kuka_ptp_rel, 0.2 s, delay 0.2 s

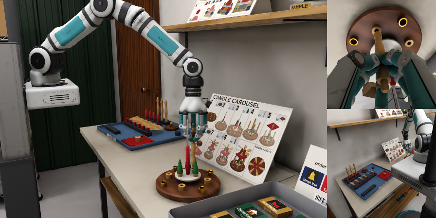R joints 41 49 82 -13 48 87, 509 -447 162, -9 -15 -99, -49 -86 17, 8, tips 0 -11 147, 11 -4 146, 7 10 147, -7 10 147, -11 -4 146. Torso joints 816. Base. Camera -14 -1367 506, 39 89 -22, 91 -41 -2

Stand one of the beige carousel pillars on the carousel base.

PTP_REL {A1 -0.01, A2 0.35, A3 0.02, A4 -0.08, A5 -0.36, A6 0.12}
GRIP(8.5)
